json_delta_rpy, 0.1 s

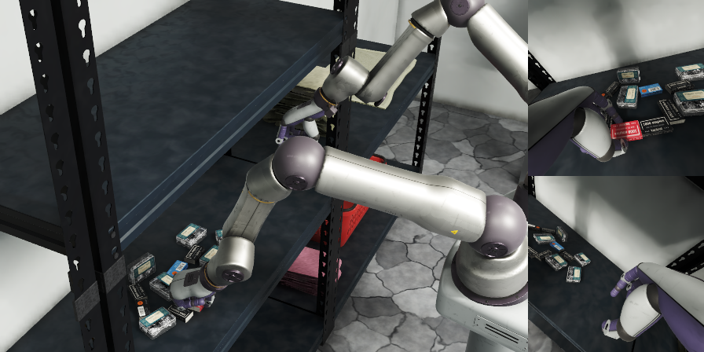R 609 6 806, -5 4 -100, 94 34 -3, 22, tips 16 20 137, 25 82 138, 6 36 98, -11 30 88. L 574 432 629, 12 -29 -95, -87 -49 4, 7, tips 17 -29 137, 24 -72 138, 6 -33 89, -11 -28 79. Camera -320 1315 1811, 52 -65 -56, -78 -62 0

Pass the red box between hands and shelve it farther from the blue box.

{"right": {"position": {"x": -4.1, "y": 7.7, "z": -6.7}, "rotation": {"roll": 2.9, "pitch": 2.2, "yaw": 0.5}}, "left": {"position": {"x": 1.2, "y": -2.1, "z": 10.5}, "rotation": {"roll": 0.0, "pitch": -0.1, "yaw": -0.2}, "grip": 0.00, "ring": {"ring_x": 0.0, "ring_y": 0.1, "ring_z": -1.0}}}
